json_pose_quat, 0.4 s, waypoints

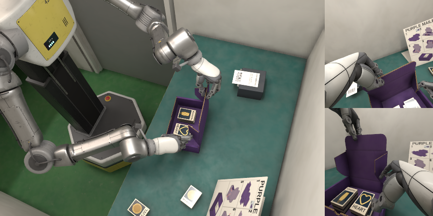R 684 -134 112, 15 65 -74, 95 12 29, 42, tips 12 10 131, 16 91 132, 7 47 80, -11 43 72. L 748 0 269, -1 -26 -96, -99 -13 5, 1, tips 17 -41 135, 26 -58 136, 7 -58 136, -11 -43 71. Base. Camera 918 -522 1188, -29 39 -87, 91 39 -13
{"right": {"position": [0.684, -0.134, 0.112], "rotation": [0.154, -0.579, -0.733, -0.323], "gripper": 0.042, "thumb": [0.012, 0.010, 0.131], "index": [0.016, 0.091, 0.132], "middle": [0.007, 0.047, 0.080], "ring": [-0.011, 0.043, 0.072]}, "left": {"position": [0.748, 0.000, 0.269], "rotation": [0.104, 0.746, -0.653, 0.083], "gripper": 0.001, "thumb": [0.017, -0.041, 0.135], "index": [0.026, -0.058, 0.136], "middle": [0.007, -0.058, 0.136], "ring": [-0.011, -0.043, 0.071]}, "base": [0.000, 0.000, 0.000]}

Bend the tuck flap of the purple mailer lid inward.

{"right": {"position": [0.714, -0.105, 0.108], "rotation": [0.122, -0.566, -0.738, -0.347], "middle": [0.007, 0.047, 0.081], "ring": [-0.011, 0.044, 0.072]}, "left": {"gripper": 0.000, "thumb": [0.018, -0.055, 0.129], "index": [0.024, -0.052, 0.133], "middle": [0.006, -0.052, 0.132], "ring": [-0.011, -0.043, 0.068]}}
